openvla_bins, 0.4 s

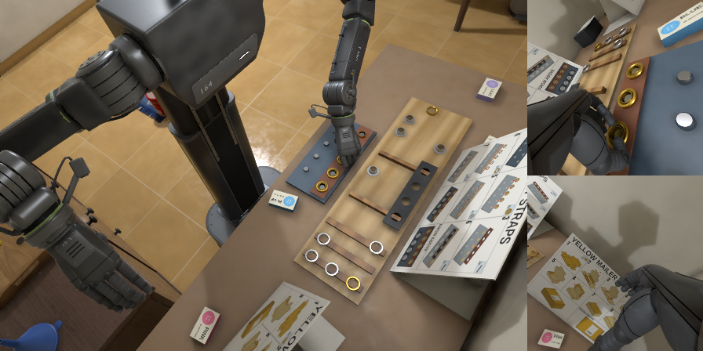R -211 145 541, 17 51 84, 72 52 -46, 81, tips 13 -10 103, 18 89 104, 3 90 105, -11 90 102, -24 88 86. L 231 -45 1035, 18 52 84, -11 -84 54, 9, tips 14 -24 89, 15 -55 90, 6 -37 62, -8 -33 55, -18 -33 50. Base. Camera 1690, -17 -51 -84

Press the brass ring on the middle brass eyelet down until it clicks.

128 128 128 128 128 128 255 128 128 128 128 128 128 128 128 128 128 128 128 128 128 128 128 130 131 128 128 128 55 128 130 129 127 125 130 128 128 128 128 128 128 128 128 128 128 128 128
